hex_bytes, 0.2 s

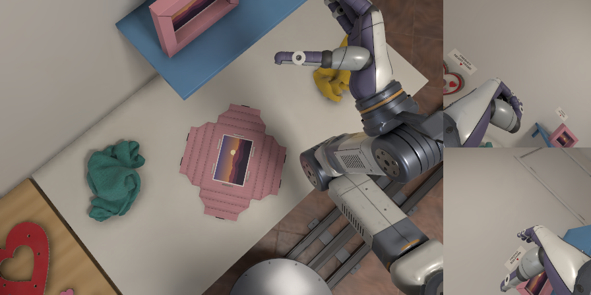R 100 398 273, -93 -6 37, 37 -27 89, 96, tips 15 -12 123, 21 106 124, 4 106 125, -13 107 122, -28 104 102. L -344 634 -106, 36 -10 93, 91 25 -33, 0, tips 27 -48 85, 17 -53 126, 5 -44 77, -10 -41 71, -23 -39 66. Base. Camera 1816, 0 97 24, 100 0 0

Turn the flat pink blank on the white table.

800800800800800800000800800800800800800800800800800800800800800800800800800800800800FFF7F08027E18008297F180D7FB7C18007FB7E8800800800800800800
